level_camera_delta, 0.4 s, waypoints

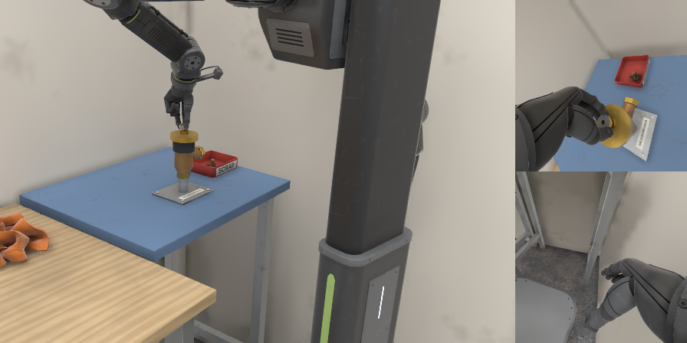R 288 767 1393, -21 93 -30, -57 13 81, 81, tips 13 -10 103, 18 89 104, 3 90 105, -11 90 102, -24 88 86. L -169 388 1407, 7 98 -18, 39 -19 -90, 17, tips 13 -25 105, 20 -55 105, 4 -55 105, -8 -34 49, -18 -33 45. Base. Camera 1402, 2 34 94, 100 -6 0

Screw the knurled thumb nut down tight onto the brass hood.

R500500501500500500500 L500500501501615499485t501484495i499507498m500507497r500499499l500500499 B500500500
